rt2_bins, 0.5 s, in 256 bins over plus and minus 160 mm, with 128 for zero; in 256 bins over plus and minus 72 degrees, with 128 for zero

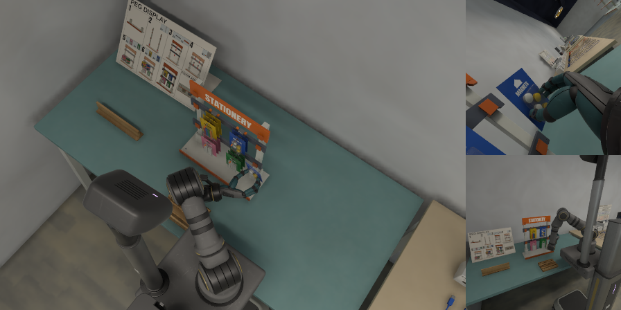R 395 119 989, 98 -13 12, -13 -99 2, 35, tips 12 16 104, 20 63 105, 5 63 105. Base. Camera -176 -153 2453, 37 23 -90, 59 -80 4

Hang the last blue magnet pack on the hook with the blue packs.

0 125 187 137 130 139 137 192 128 128 128 128 128 128 128 128 128 128 128 128
